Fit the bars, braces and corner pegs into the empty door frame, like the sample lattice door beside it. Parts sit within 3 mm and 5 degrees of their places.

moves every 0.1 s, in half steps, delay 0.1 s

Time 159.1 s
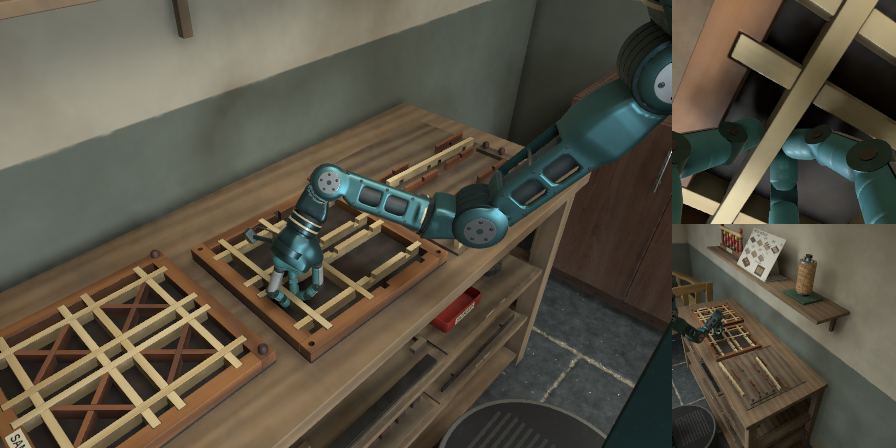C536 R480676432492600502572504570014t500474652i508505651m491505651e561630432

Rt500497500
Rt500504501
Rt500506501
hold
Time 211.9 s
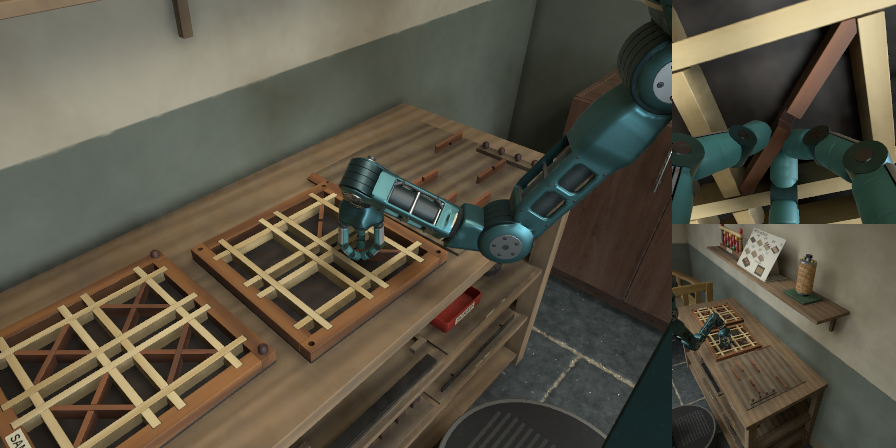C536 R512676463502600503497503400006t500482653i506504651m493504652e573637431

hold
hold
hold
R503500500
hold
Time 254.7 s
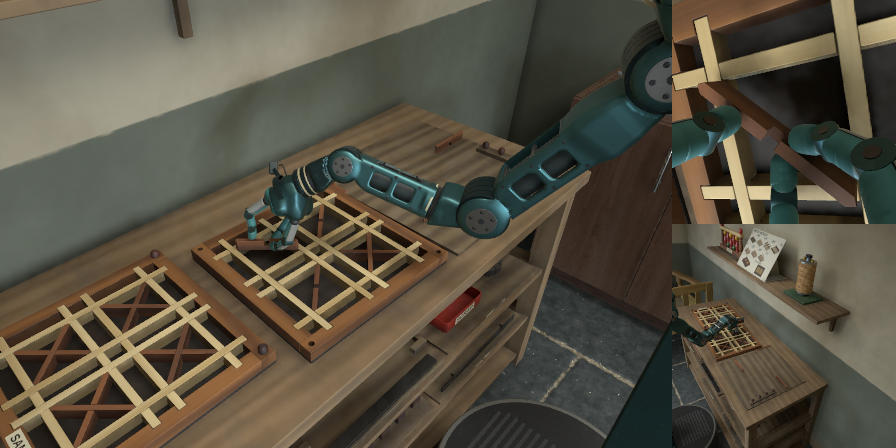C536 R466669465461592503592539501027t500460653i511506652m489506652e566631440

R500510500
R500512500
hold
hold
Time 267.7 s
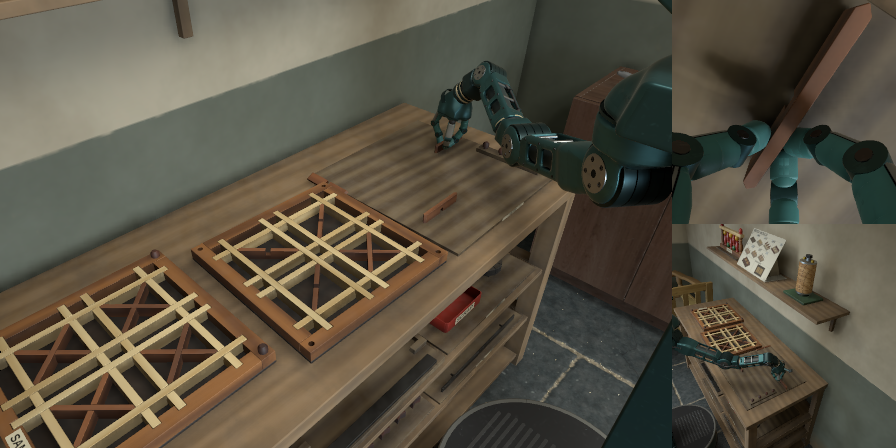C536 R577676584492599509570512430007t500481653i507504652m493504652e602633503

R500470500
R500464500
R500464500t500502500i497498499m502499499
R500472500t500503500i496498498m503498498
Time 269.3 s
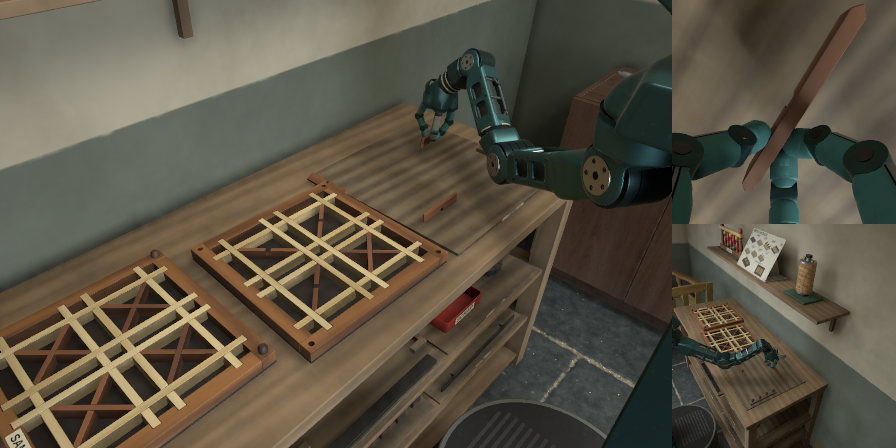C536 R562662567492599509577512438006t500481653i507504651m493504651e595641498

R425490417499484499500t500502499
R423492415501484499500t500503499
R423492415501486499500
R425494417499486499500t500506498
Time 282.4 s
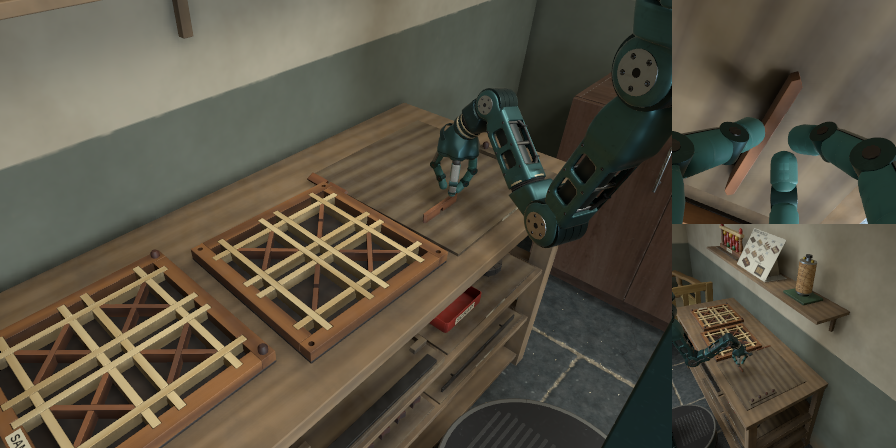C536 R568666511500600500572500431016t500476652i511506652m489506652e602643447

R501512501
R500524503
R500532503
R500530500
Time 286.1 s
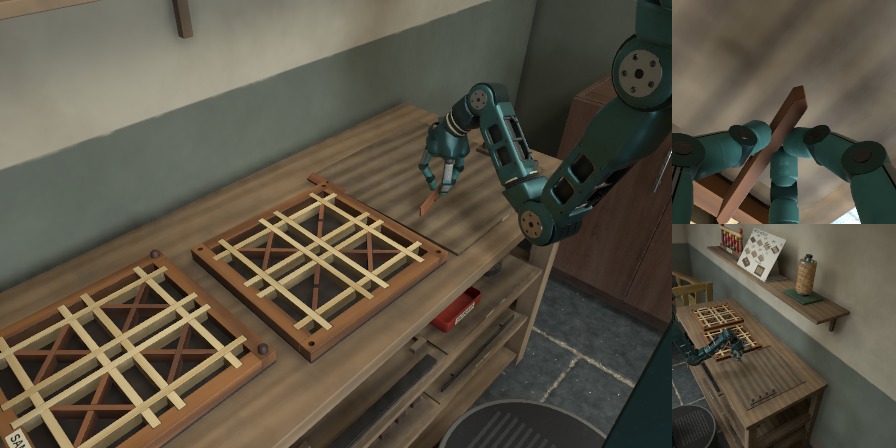C536 R558662504500600500587500451007t500481653i507504653m493504653e599642448

R429490441499444501500
R429490441499446501500
R429494441499446501500
R428496442499444501500
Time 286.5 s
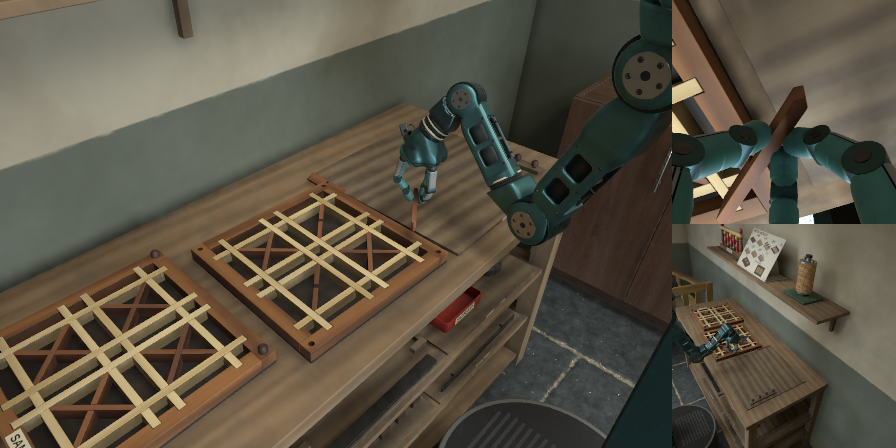C536 R544659491500600500599500490007t500481653i507504652m493504653e593641448

R429498441499444501500
R428498439497444500500
R428500439497446500500
R429500441497446503500
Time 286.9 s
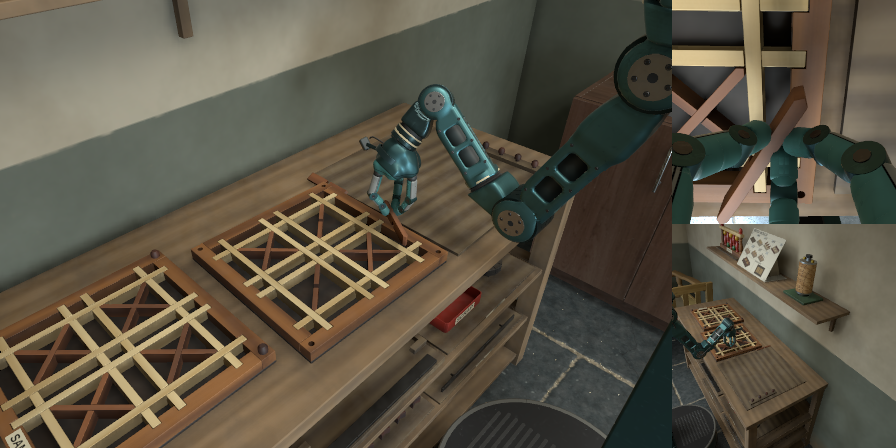C536 R529659479500600499595500530007t500481653i507504652m493504653e585639448

R429504441497444503500
R429504441499444501500
R429506441499444501500
R429508441499446501500
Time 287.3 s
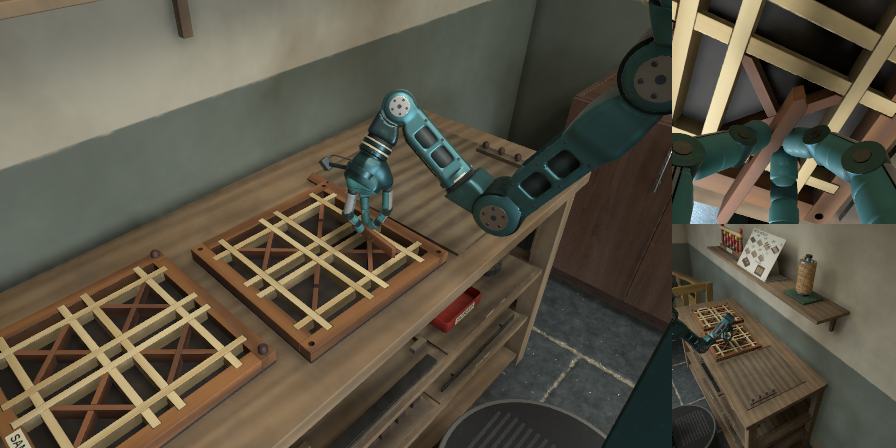C536 R514660466501600498576501565007t500481653i507504652m493504653e575635447

R428510442497446500500
R428512439497444500500
R428514439499444501500
R431516442499446501500
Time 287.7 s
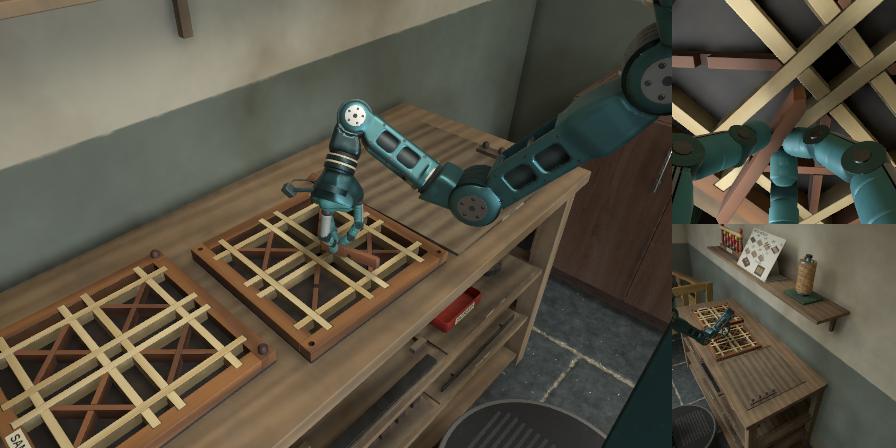C536 R499662454502600497544502590007t500481653i507504652m493504653e562627446

R439516450500454500500
R451516459500462500500
R465516470499472501500
R475514479499480501500
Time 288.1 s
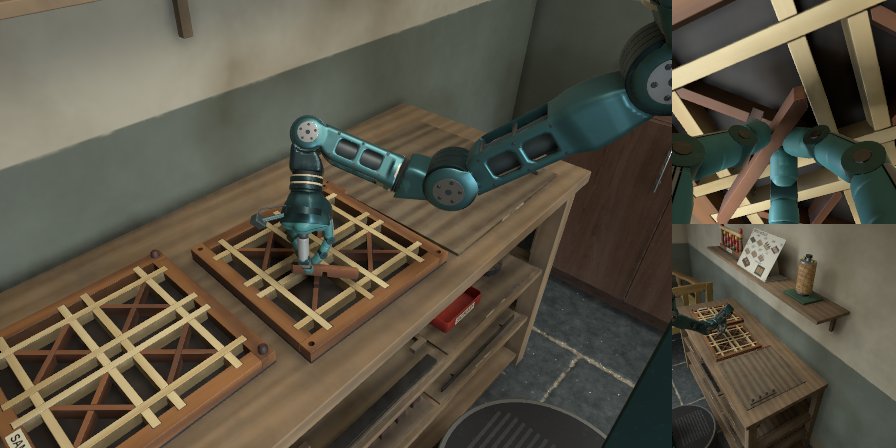C536 R486665443503600498511502599007t500481653i507504653m493504653e549616442

R488508489
hold
hold
hold
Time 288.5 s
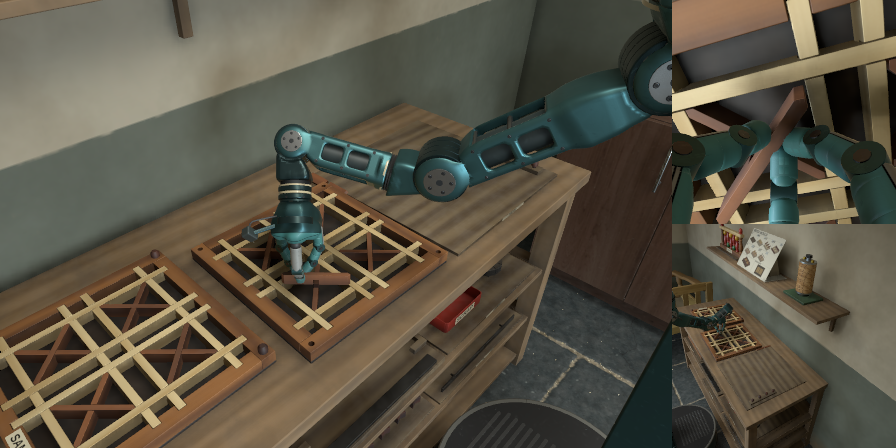C536 R482667440503600498502502600007t500481653i507504652m493504653e545612441

R500500500500498500500
R500502500
R499504501500500500500
R499506501500502500500
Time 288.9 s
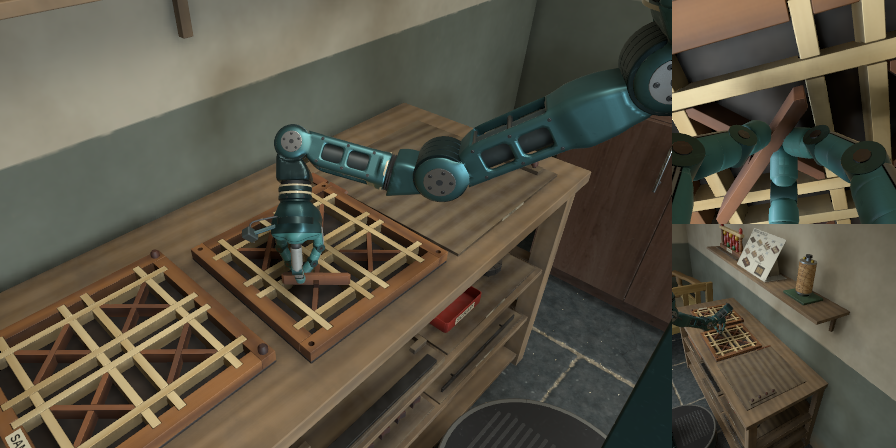C536 R482667440503600498501502600007t500481653i507504652m493504653e545612441

R499506501
R500506500
R500510500
R500512500
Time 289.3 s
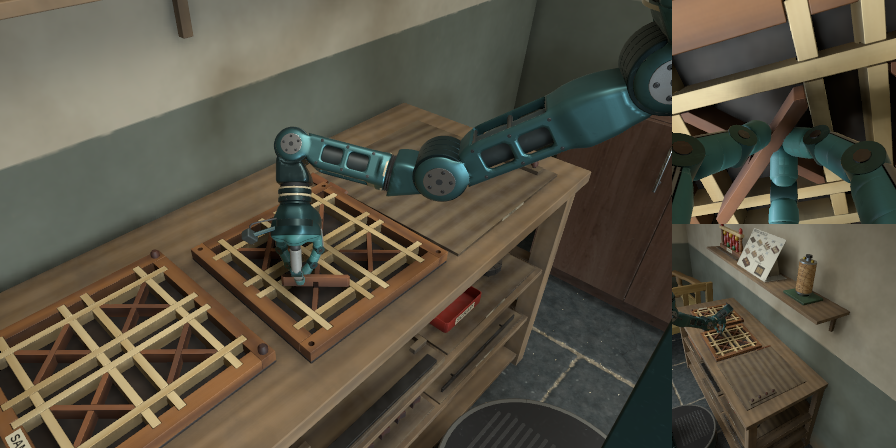C536 R482669440503600498502502600007t500481653i507504652m493504653e545612442

R500508500
hold
hold
hold
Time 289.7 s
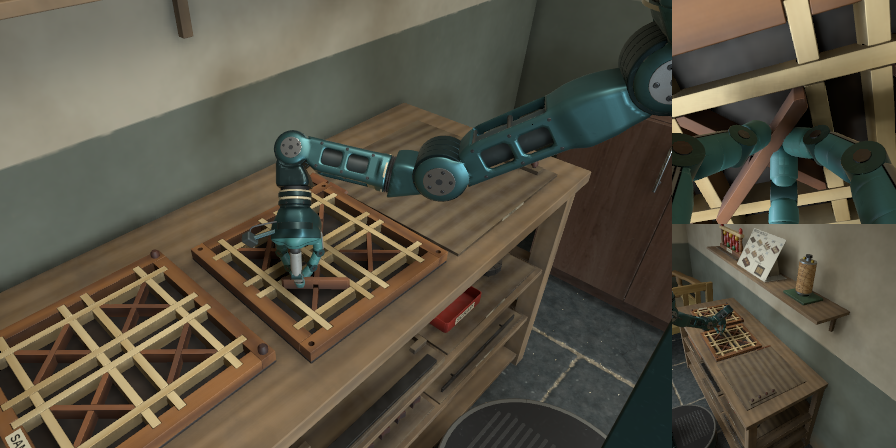C536 R482670440503600498502502600007t500481653i507504652m493504653e545612442

hold
R501500499
hold
hold
hold
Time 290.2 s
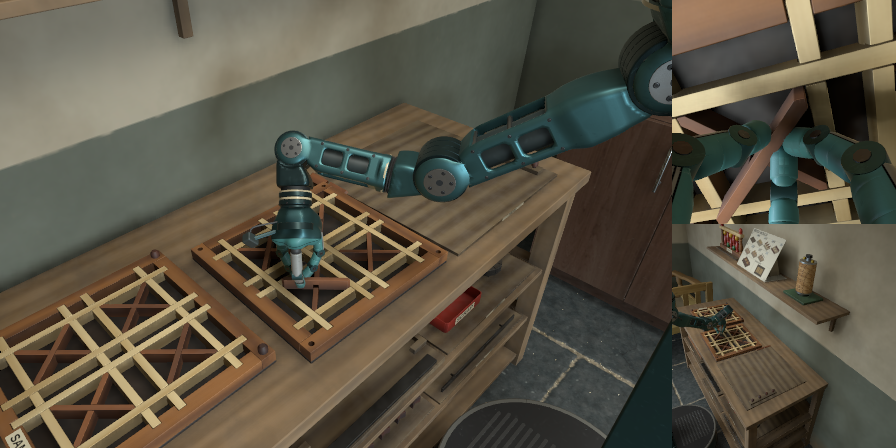C536 R482670440503600498502502600007t500481653i507504652m493504653e545612441

R500508500
R500518500
R501520501
R500516500
hold
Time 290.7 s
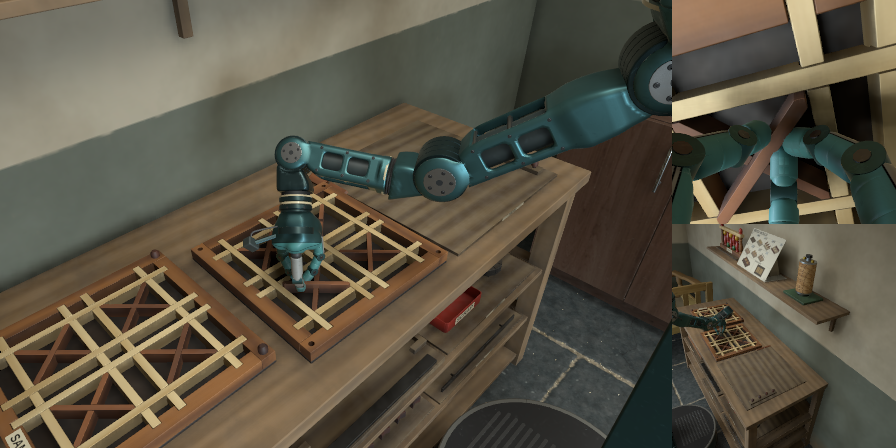C536 R482673440503600498502502600007t500481653i507504652m493504653e545612441

R500502500
hold
hold
Rt500497499i503502500m497502500
hold
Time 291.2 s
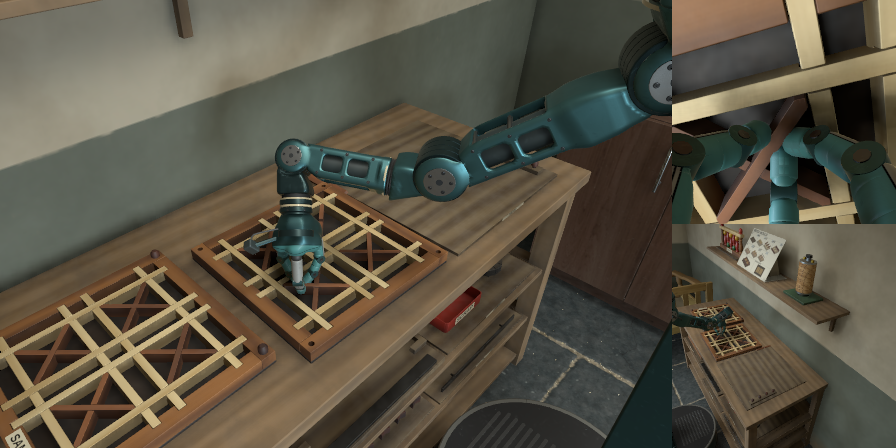C536 R482674440503600498502502600007t500481653i507504652m493504653e545612441

Rt500496499
Rt500495499i503502500m497502500
Rt500497500i502501500m498501500
Ri501500500m499500500
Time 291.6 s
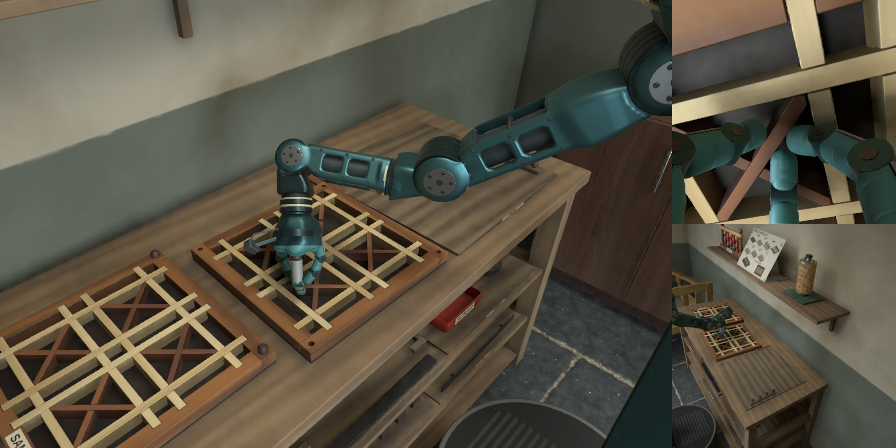C536 R482674440503600498502502600014t500477652i510506652m490506652e545612441

Rt500501501
hold
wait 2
R500482500t500503500i507504500m493504500
R500464506t500499500i510506500m490506500
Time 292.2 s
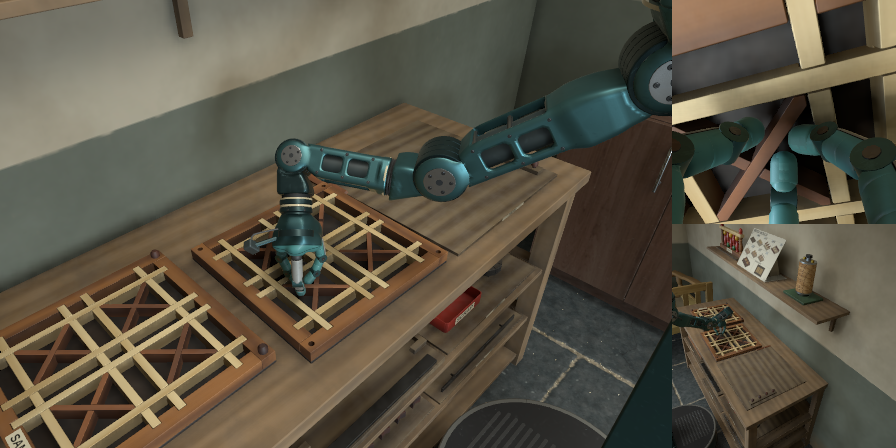C536 R482674440503600498502502600016t500476653i511506652m489506652e545612441

R502456527502506504500t500499500
R505458552506512508500
R510458576507516513500
R512454592509518514500
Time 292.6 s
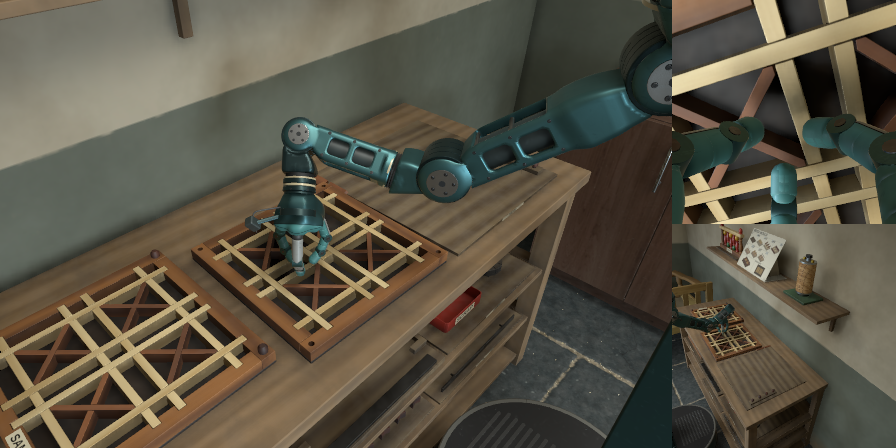C536 R483665447498600500507500600031t500476653i520512652m480512652e547614444

R512452597512518514500
R511454596513520512500
R509456597513520512500
R509456600513520512500
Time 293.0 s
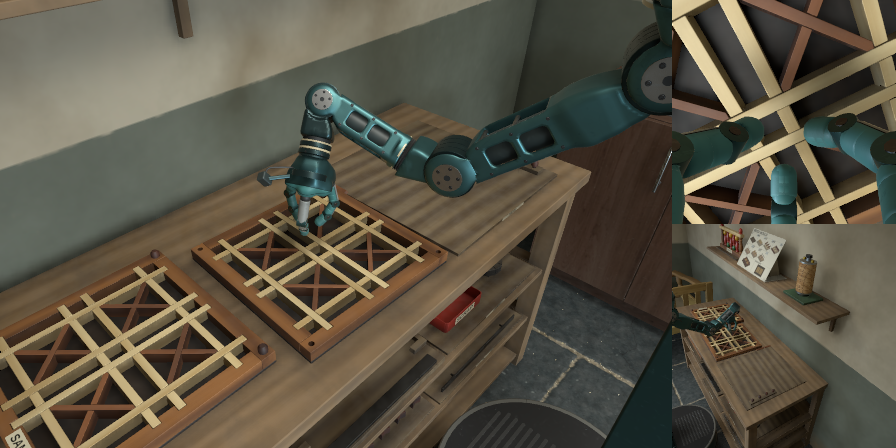C536 R485655467489599509522494597032t500476653i521512652m479512653e552616451

R509456600514520511500
R511458599513520510500
R511458599514520508500
R509458600513522507500
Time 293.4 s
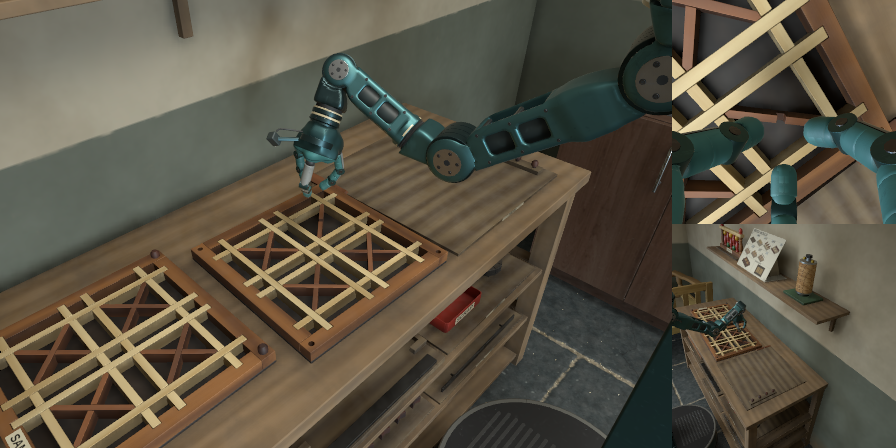C536 R487646489483597520536487592032t500476653i521512652m479512653e554614459

R508460602511522505500
R507462600511520505500
R509462600513520504500
R509462600513520501500
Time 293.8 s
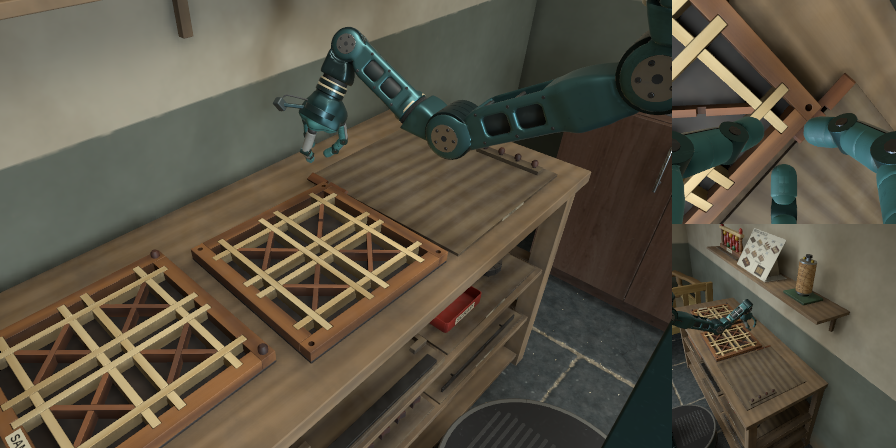C536 R488638510483594531550481584032t500476653i521512652m479512653e555607468

R508464602513520501500
R508466599513520501500
R508472588510518501500
R507476573508516500500
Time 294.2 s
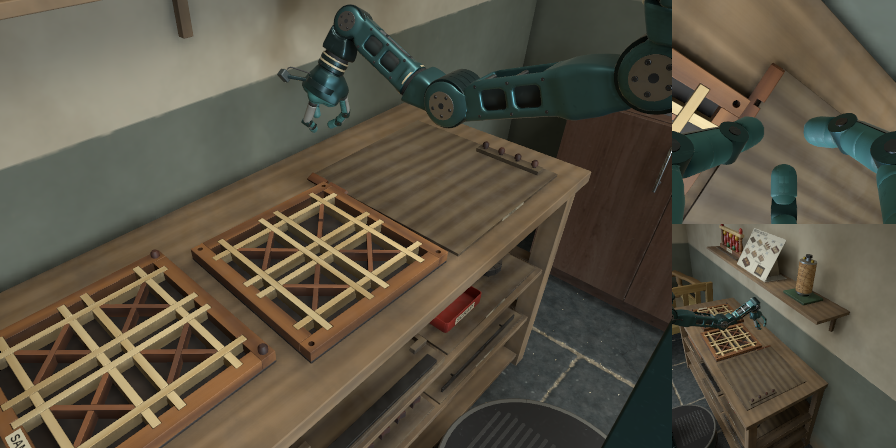C536 R491631531488591540562475574032t500476653i521512652m479512653e554596477

R504486554506512500500
R502492538506508500500
hold
R500498506
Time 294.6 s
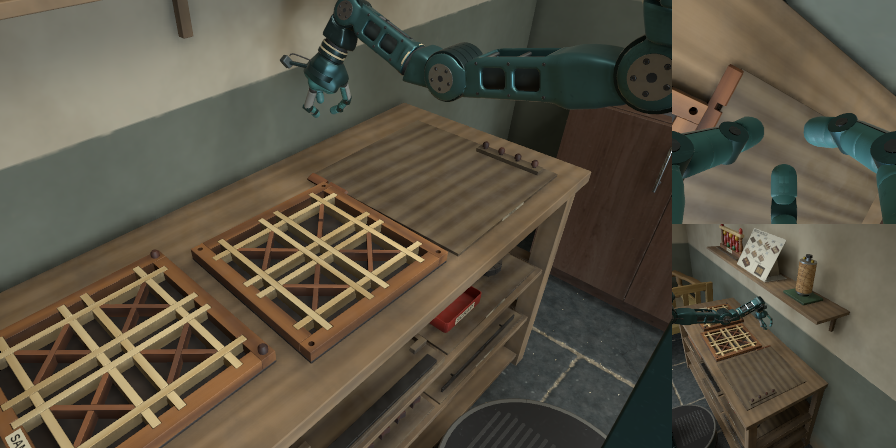C536 R492628542492589545568472568032t500476653i521512652m479512653e554585482

hold
hold
R499504499
R499512499e500508500
R500524500e500522500
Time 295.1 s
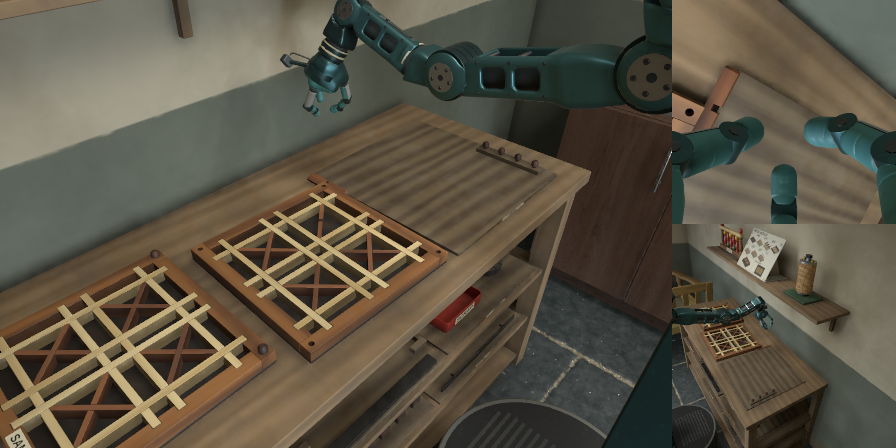C536 R492628542492589545568472568032t500476653i521512652m479512653e554585482

R500536500e501534501
R500548500e500540500
R500546500e500538500
R500538500e500536500
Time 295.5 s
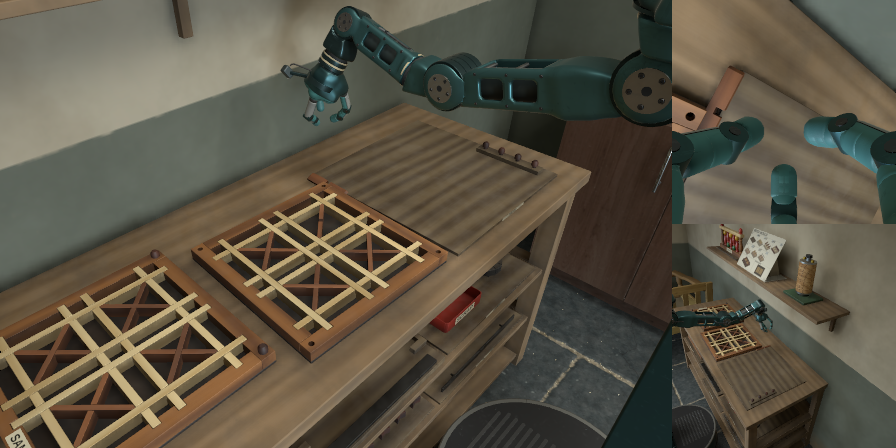C536 R492635542492589545567472568032t500476653i521512652m479512653e554591482

R500530500e499534501
R500532500e499536501
R500536500e499538501
R500538500e500538500
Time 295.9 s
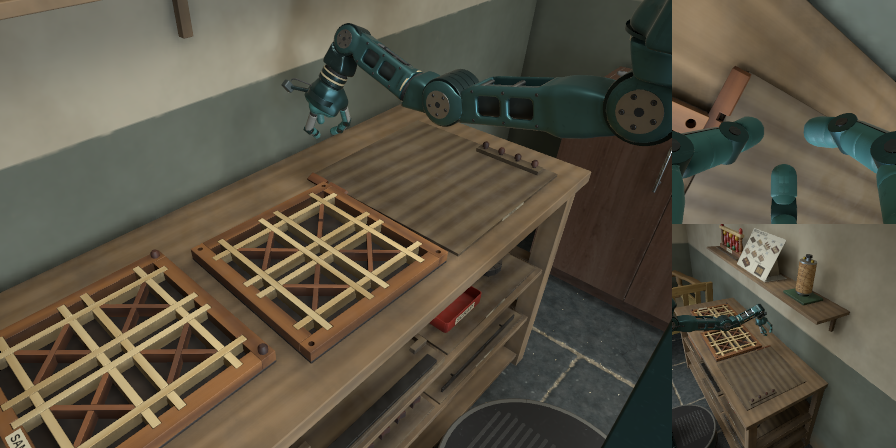C536 R492643542492589545567472568032t500476653i521512652m479512653e554598482

R500538500e500536500
R500536500e500536500
R501536499e500538500
R500534500e500536500
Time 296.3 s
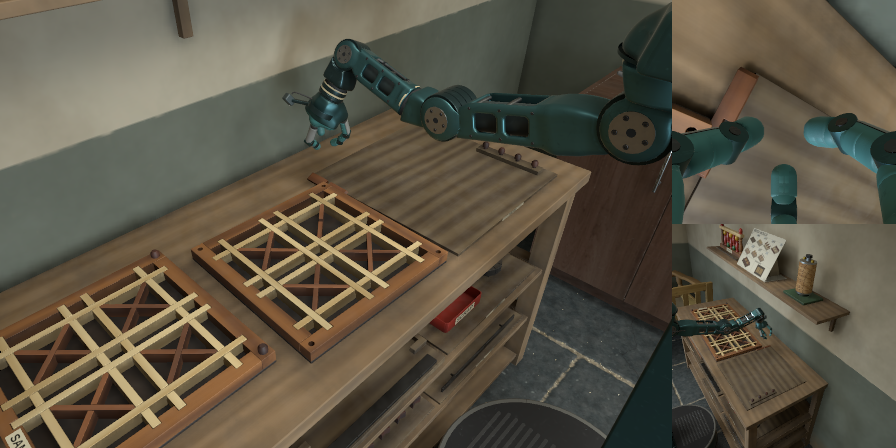C536 R491651542492589545567472568032t500476653i521512652m479512653e554606482

R500534500e499534501
R500536500e499534501
R500534500e500534500
R500534500e499534501
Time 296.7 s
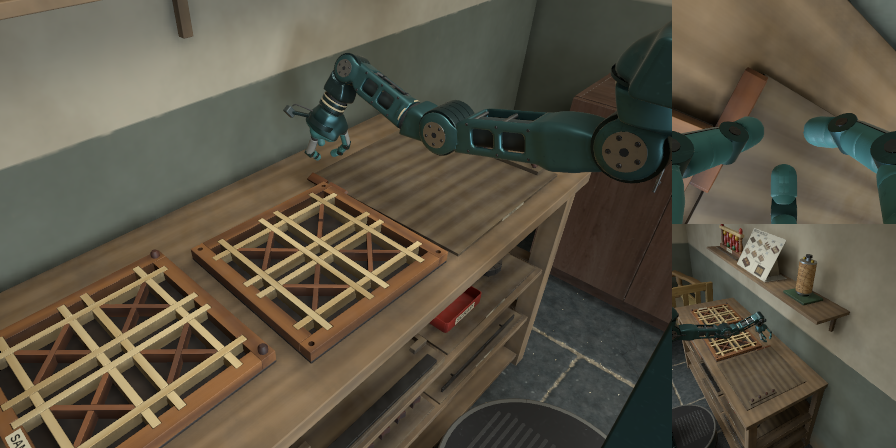C536 R492659542492589545567472568032t500476653i521512652m479512653e554614482

R500534500e499536501
R500536500e500538500
R500532500e499536501
R500522500e499530501
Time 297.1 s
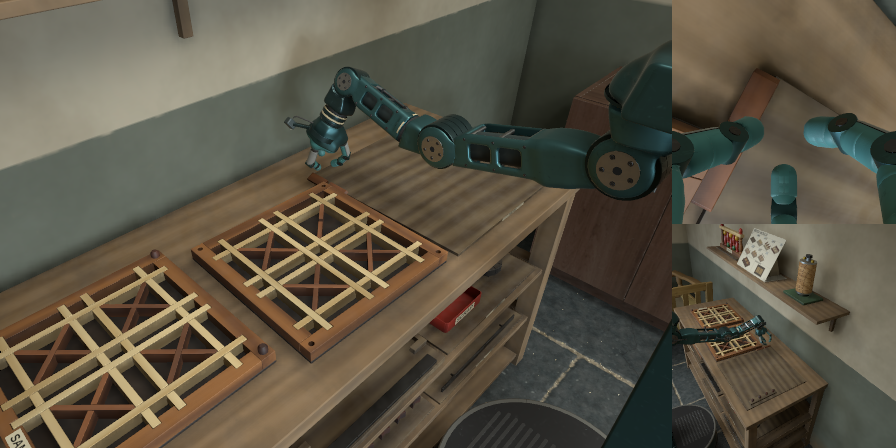C536 R492666542492589545567472568032t500476653i521512652m479512653e554621482

hold
hold
hold
hold
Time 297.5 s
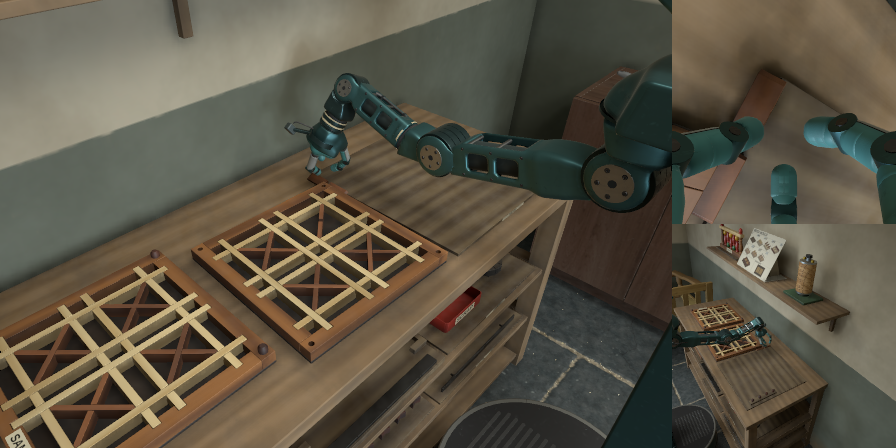C536 R491668542491589545568472568032t500476653i521512652m479512653e554625482

hold
Rt500487500i494496501m506496501
hold
Rt500487500i494496501m506496501
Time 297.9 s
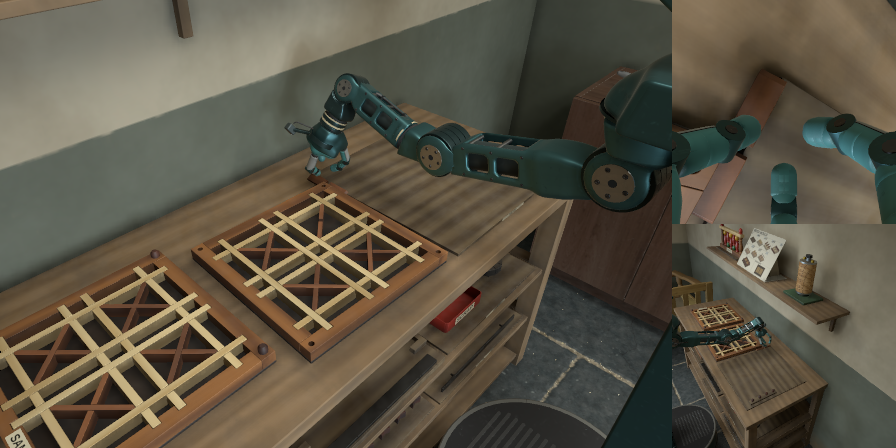C536 R491669542492589545567472568033t500470653i519511653m481511653e554625482

Rt500491499i493496499m508496499
Ri493496499m507496499
hold
Rt500499500
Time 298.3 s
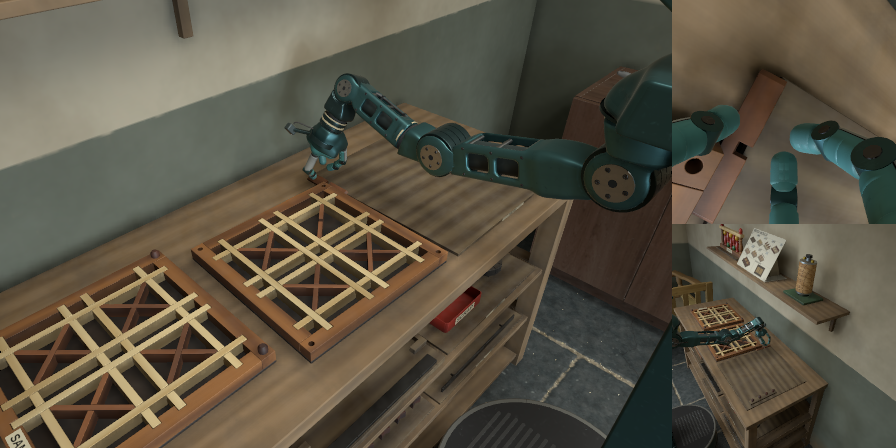C536 R492669542492589545567472568028t500458652i511506653m489506653e554625482

hold
hold
R503518500
R503534500
R503538500
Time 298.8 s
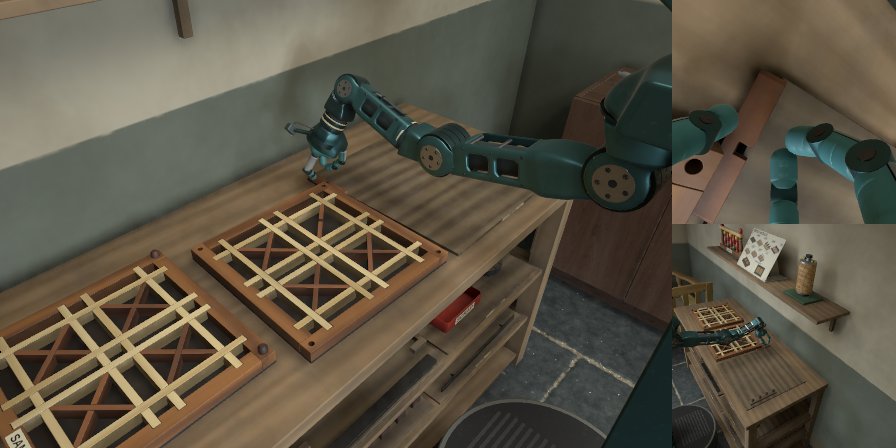C536 R492670542491589545567472568025t500458652i509505653m491505653e554626482

R501530501
R500522500
R499514499
R499508499
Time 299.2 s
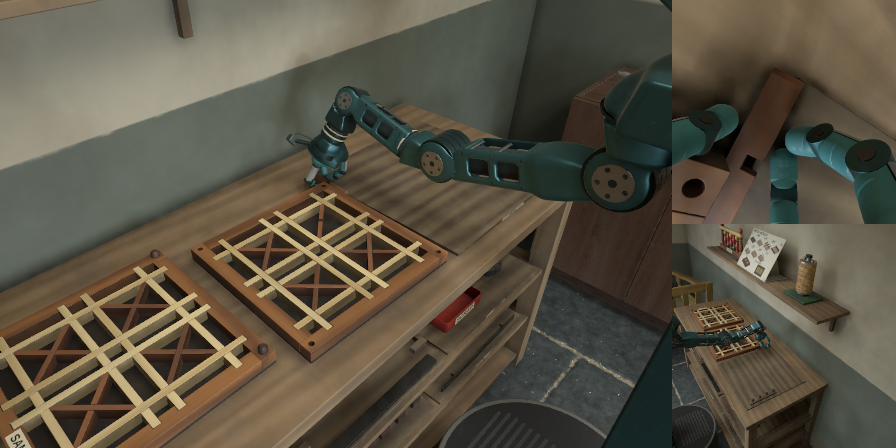C536 R492677542492589545567472568025t500458652i509505653m491505653e555628482

hold
Rt500498501
R501506501499502499500t500497502
Rt500496502
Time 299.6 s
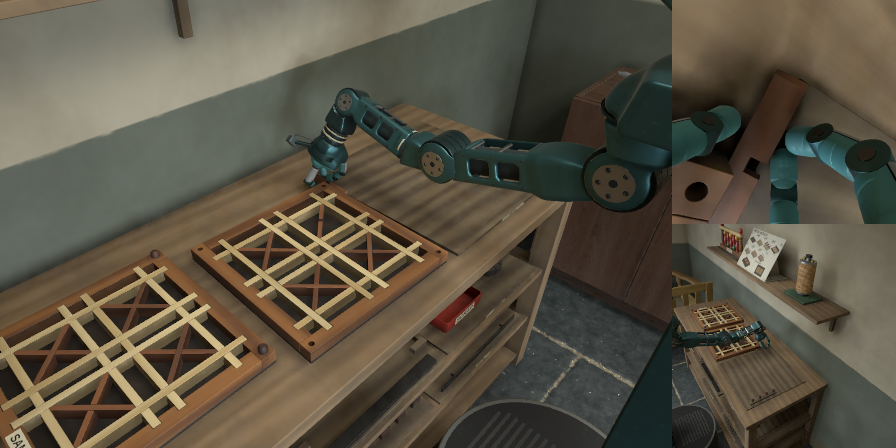C536 R492677542491589545568472568024t500459652i509505653m491505653e555628481

Rt500495502
Rt500502501i497498499m503498499
Rt500508500
hold
R501506501i498499499m502499499
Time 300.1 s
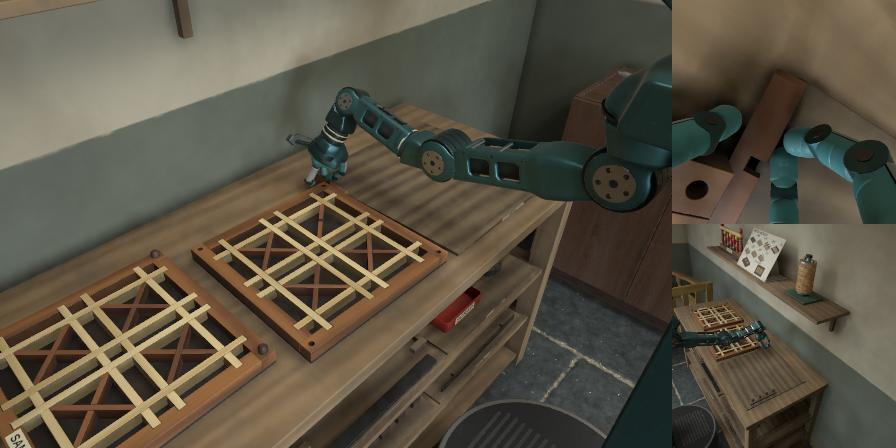C536 R492677542491589544568473568021t500461653i507504652m493504652e555628482

Rt500503500
Rt500504500
Rt500505500
Rt500505500
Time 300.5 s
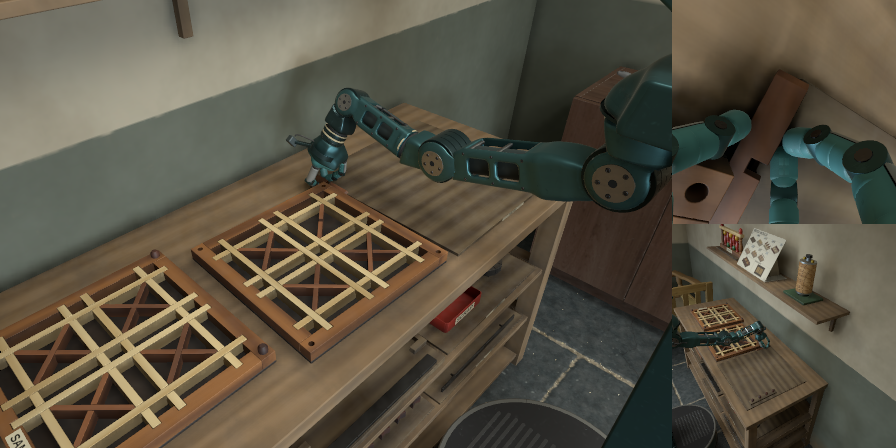C536 R492677542492589545568473568016t500467653i507504652m493504652e555628482

Rt500505500m502499499
Rt500505499m503498498
Rm505497497
hold
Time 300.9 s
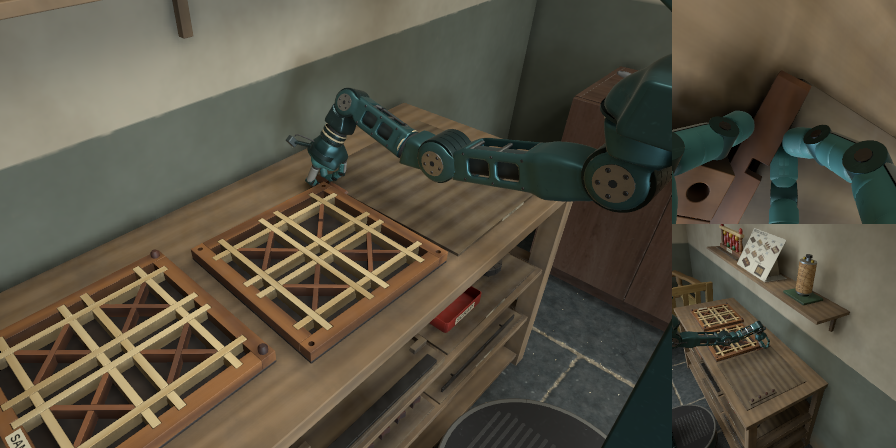C536 R492677542492589545568473568015t500469654i507504652m493504652e555628481

Rm506496496
Rt500494500m507496496
Rt500492500
Rt500493499m507496495
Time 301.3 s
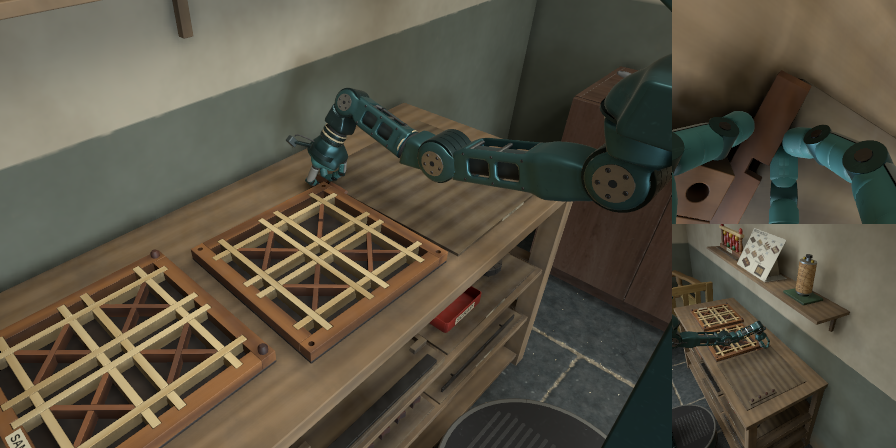C536 R492677542492589545568472568015t500468654i507504652m494504651e555628482

Rt500492500m503498499
Rt500491500m501500500
Rt500489501m499501501
Rt500488502
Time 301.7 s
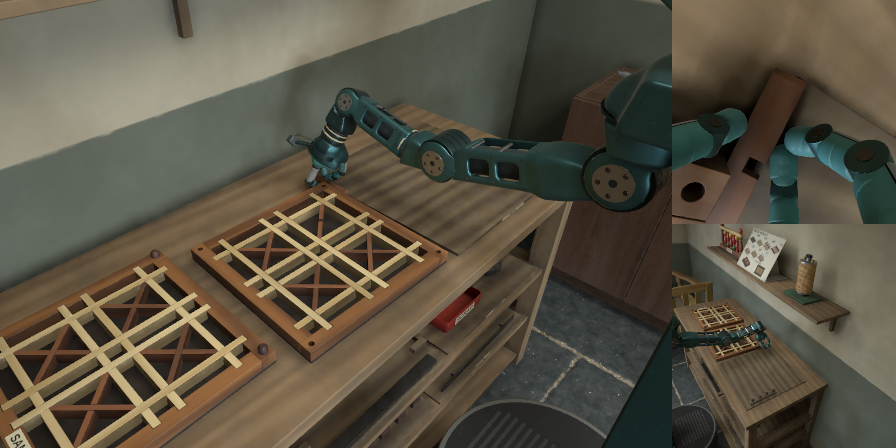C536 R492677542492589545568472568018t500463652i508505653m495503651e555628482

Rt500491502
Rt500496503
Rt500500503
Rt500503503
